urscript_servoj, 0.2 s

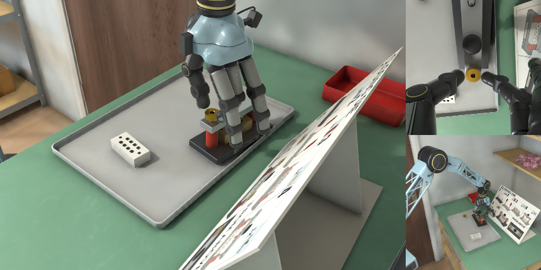R joints 4 43 -2 90 1 47 26, 795 -75 112, -1 -1 -100, 84 -55 0, 27, tips 0 -27 176, 30 97 176, 0 24 178, -30 94 176. Torso joints 518. Camera 968 -665 538, -24 74 -63, 95 31 0
servoj([0.0734, 0.7557, -0.0382, 1.5651, 0.0261, 0.8261, 0.4615])
rq_move(209)
set_thumb([0.000, -0.027, 0.176])
set_index([0.030, 0.097, 0.176])
set_middle([0.000, 0.024, 0.178])
set_ring([-0.030, 0.094, 0.176])
set_torso([0.518])

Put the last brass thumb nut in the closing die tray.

servoj([0.0030, 0.7635, -0.1434, 1.5631, 0.1285, 0.8318, 0.8089])
rq_move(206)
set_index([0.030, 0.116, 0.164])
set_middle([0.000, 0.025, 0.178])
set_ring([-0.030, 0.115, 0.165])
